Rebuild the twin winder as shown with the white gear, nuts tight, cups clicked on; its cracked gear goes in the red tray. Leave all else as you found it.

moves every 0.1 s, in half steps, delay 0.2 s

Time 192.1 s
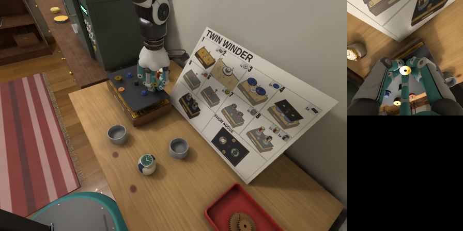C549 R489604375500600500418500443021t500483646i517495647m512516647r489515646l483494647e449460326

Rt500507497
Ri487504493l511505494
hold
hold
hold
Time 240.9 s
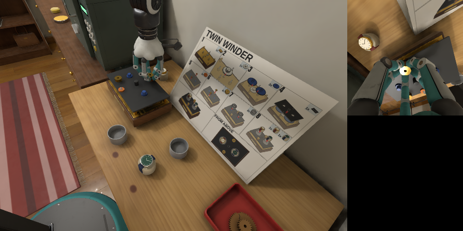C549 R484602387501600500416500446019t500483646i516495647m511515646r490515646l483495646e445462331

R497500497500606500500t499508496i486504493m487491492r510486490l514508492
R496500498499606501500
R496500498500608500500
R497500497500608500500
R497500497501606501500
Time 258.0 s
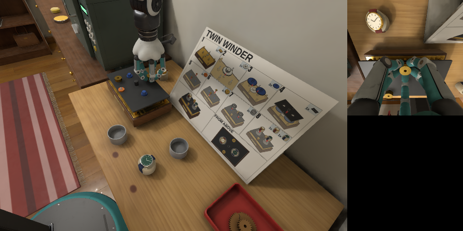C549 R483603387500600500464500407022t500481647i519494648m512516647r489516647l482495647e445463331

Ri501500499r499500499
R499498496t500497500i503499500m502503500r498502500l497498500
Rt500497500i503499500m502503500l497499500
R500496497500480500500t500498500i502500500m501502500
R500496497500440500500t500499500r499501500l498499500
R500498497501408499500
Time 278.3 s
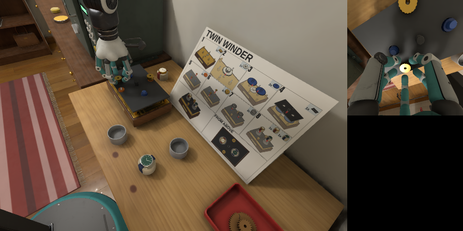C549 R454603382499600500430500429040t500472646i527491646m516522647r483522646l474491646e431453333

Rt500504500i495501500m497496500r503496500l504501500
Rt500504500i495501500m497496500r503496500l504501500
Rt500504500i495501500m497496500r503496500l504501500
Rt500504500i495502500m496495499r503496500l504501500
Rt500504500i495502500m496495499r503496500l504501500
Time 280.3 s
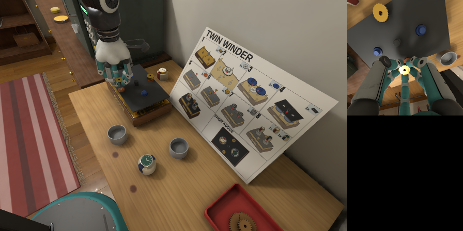C549 R459598370499600501430500429020t500481646i517494646m510513646r489515646l482494646e434446326

hold
hold
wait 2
R499500496i492504496r505494497l508501496
hold
R500504494
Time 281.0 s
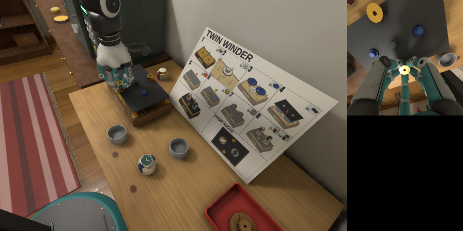C549 R459599369500600500430500429020t500481646i517494646m510513646r489515646l482494646e435447326

R500506494
R500510497
R499508499
hold
Rt500506497i490503495m495492496r506493495l509503496
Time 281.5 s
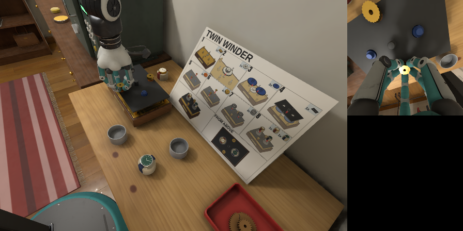C549 R459601369499600500430500429020t500481646i518494647m510514646r489515647l482494646e435449327

Rt500507497i489504495m494491495r507492495l510503495
Rt500508496i488504494m493490494r508491494l511504494
Rt500504498i493502497m496495497r504495497l506502497
R500500500t500501500i499500500m500499500r500499500l501500500
Rt500499500i501500500m500501500r500501500l499500500
Rt500499500m500501500r500501500
Rt500501500i497501499m498498499r502498499l501501500
Rt500505498i491503496m495492496r505493496l507502497
Rt500509496i485505493m491488493r509488493l513504494
Rt500510495i483505491m490486491r510487492l515505492
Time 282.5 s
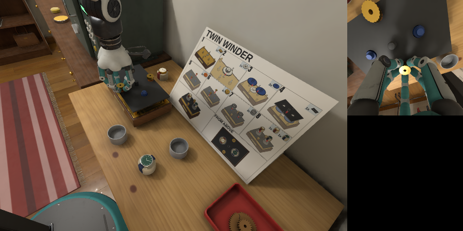C549 R459602369500600500430500429019t500482646i517494647m510514647r489514646l483495646e435449327

Ri484505491r510488492
Rt500508496i487505493m492489493r509490493l511503494
Rt500506497i489504494m493491494r507492495l509502495
Rt500507496i487505493m492489493r508491494l511503494
R500496500500504500500t500508496i486505492m491488492r509489493l512503493
R500498500500538500500t500509495i484506491m490487491r510488491l514504492
R499498499500580500500
R499496499501602499500
R500496500500606500500r510488492l514503493
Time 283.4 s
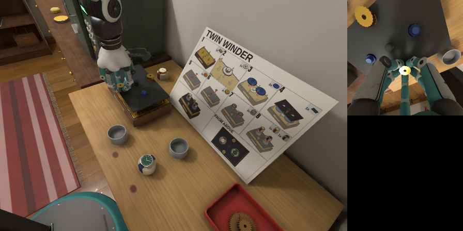C549 R459602369499600500413499451019t500482646i517494647m510514647r489514646l483495646e435449328

R501498499500606500500
R501498499500606500500
R500496497500604500500
R500498497500606500500
R500498497500606500500
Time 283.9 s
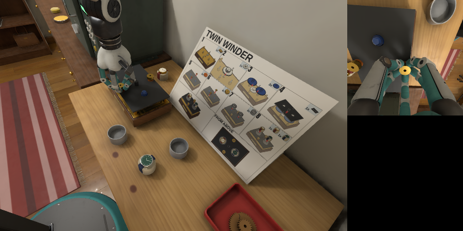C549 R459602369500600500411500545019t500482646i517494647m510513647r489514646l483495646e435449328

R500498497500606500500
R500498497500606500500
R500498497500604500500
R500498497500604500500i485507491l514502493
R500498497500606500500
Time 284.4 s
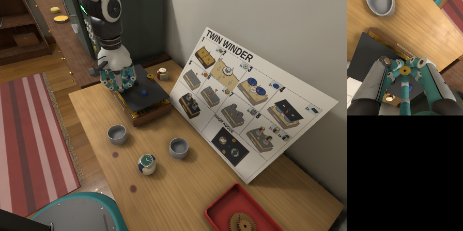C549 R459602369500600500488500599019t500482646i517494647m510513647r489514646l483495646e435449328

R500498497500606500500
R500498497500606500500
R500498497500606500500
R499498496500604500500
R497498497500604500500
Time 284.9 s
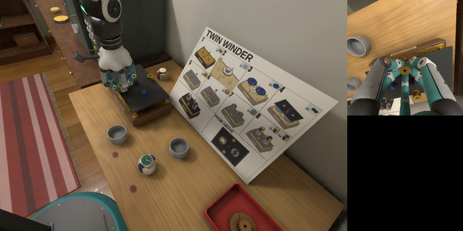C549 R459602369500600500582500557019t500482646i517494647m510513647r489514646l483495646e435449328

R499498499500606500500
R499498499500606500500
R497498497500606500500
R499498499500606500500
R499498499500604500500
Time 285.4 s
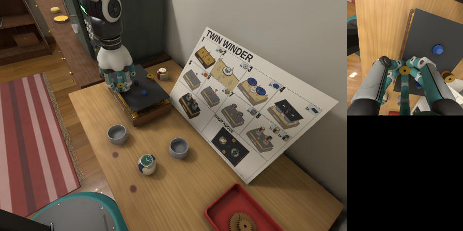C549 R459602369500600500593500464019t500482646i517494647m510513647r489514646l483495646e435449328

R499498499501604499500
R499498499501606499500m489488491r511489492l515502492
R499498499500606500500
R499498499501606501500
R499498499500606500500
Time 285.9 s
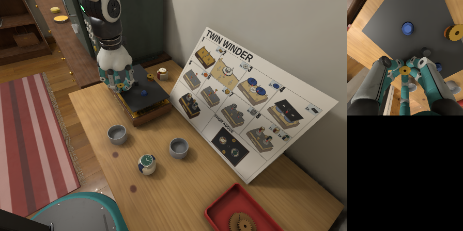C549 R459602369500600500532500405019t500482646i517495647m510514647r489514646l483494646e435449328

R499498499500584500500t500504498i492503496m495494496r506494496l507501496
R499498499501546499500t500500501i499500500m500499500r500499500l500501500
R499498499501516499500t500499500i501500500m500501500r499500500l499500500
R499498499500504500500r499500500
Rt500499499i500500499m500501499r500501499l499499499
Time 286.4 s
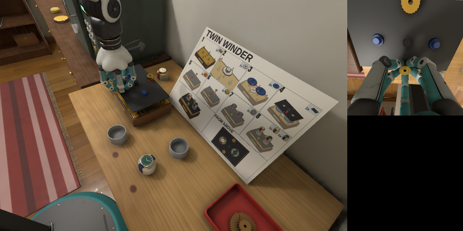C549 R459602369500600500472500404022t500481647i519494647m511515647r488515647l482495646e435449328

Ri501500499r500501499
Rt500497500i503499499m501502499r499502499l497498500
Rt500498500r498502500
R500498497500476500500t500499500i501500500r499501500
R500498497500434500500i501500500m502502500r499502500
R500498497500406500500t500499500
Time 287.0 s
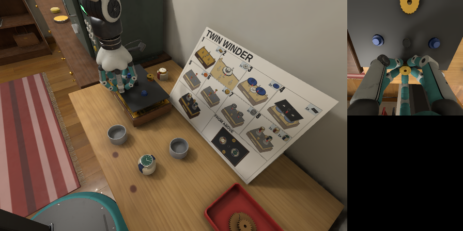C549 R459602369500600500474500404027t500478646i522493646m512517646r487517646l479493646e435449328

R499498499500396500500t500499501
R499498499501394501500
R499498496501396501500
R499498496501396499500
R500498497501394499500
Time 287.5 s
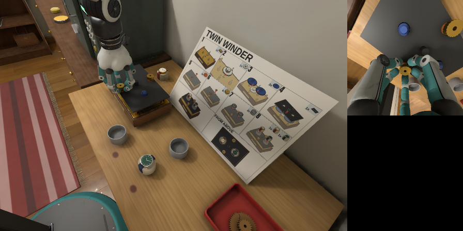C549 R459602369500600500565500424031t500477647i522493646m514519646r486519646l478493646e435449328

R499498499500394500500
R500498497500396500500
R500498497500396500500
R500498497500394500500
R499498499500394500500
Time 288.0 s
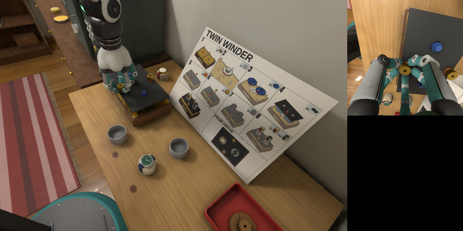C549 R459602369500600500599500512031t500477647i522493646m514519646r486519646l478493646e435449328

R499498499500394500500
R499498499500394500500
R500498497500396500500
R499498496500396500500
R499498496500394500500
